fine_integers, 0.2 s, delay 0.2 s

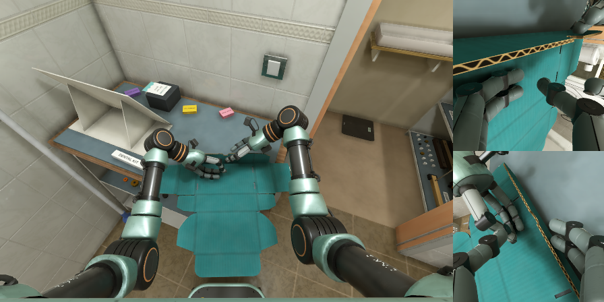R 552 -23 89, -2 73 -69, 83 -37 -41, 51, tips 0 -34 146, 12 33 147, -12 35 147. L 511 27 40, -2 -74 -67, -3 -67 74, 16, tips 0 19 146, 12 -13 146, -12 -13 146. Base. Head 0 52. Camera 124 1 657, 62 0 -79, 0 -100 0
55171,-2275,8863,-20882,-11317,-4694,5122,0,-3445,14558,1151,3290,14672,-1151,3485,14684,51135,2685,4005,23013,-465,-111,1556,0,1921,14571,1152,-1344,14589,-1151,-1346,14579,0,0,0,-17,9079

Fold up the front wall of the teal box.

55578,-4849,8176,-21170,-11440,-4441,4549,0,-3361,14520,1152,3305,14670,-1151,2389,14491,51013,2613,2614,22875,-432,-204,3930,0,1943,14576,1151,-3804,14904,-1152,-3727,14947,-3,5,0,-14,9078
